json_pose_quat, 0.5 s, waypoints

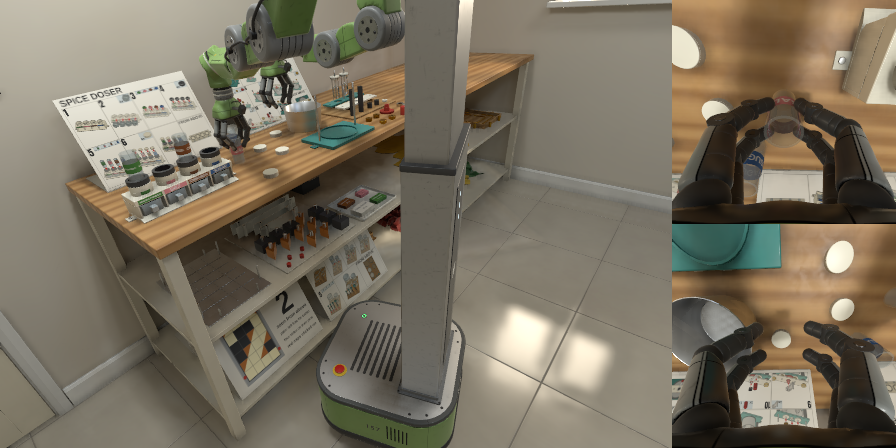R 503 -359 989, 0 0 -100, 34 94 0, 44, tips 18 -30 147, 18 30 147, -18 31 147, -18 -30 147. L 556 -132 914, 0 0 -100, 33 94 0, 20, tips 19 18 147, 18 -18 147, -18 -19 147, -18 19 147. Base. Camera -243 852 1333, 36 -77 -53, -92 -37 -9
{"right": {"position": [0.503, -0.359, 0.989], "rotation": [0.002, -0.173, -0.985, 0.001], "gripper": 0.044, "thumb": [0.018, -0.030, 0.147], "index": [0.018, 0.030, 0.147], "middle": [-0.018, 0.031, 0.147], "ring": [-0.018, -0.030, 0.147]}, "left": {"position": [0.556, -0.132, 0.914], "rotation": [0.001, 0.167, 0.986, 0.000], "gripper": 0.020, "thumb": [0.019, 0.018, 0.147], "index": [0.018, -0.018, 0.147], "middle": [-0.018, -0.019, 0.147], "ring": [-0.018, 0.019, 0.147]}, "base": [0.000, 0.000, 0.000]}

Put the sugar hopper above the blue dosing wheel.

{"right": {"position": [0.517, -0.344, 0.992], "rotation": [0.003, -0.174, -0.985, 0.002]}, "left": {"position": [0.556, -0.126, 0.958], "gripper": 0.001, "thumb": [0.018, 0.003, 0.141], "index": [0.018, 0.002, 0.138], "middle": [-0.018, 0.001, 0.139], "ring": [-0.018, 0.000, 0.139]}}
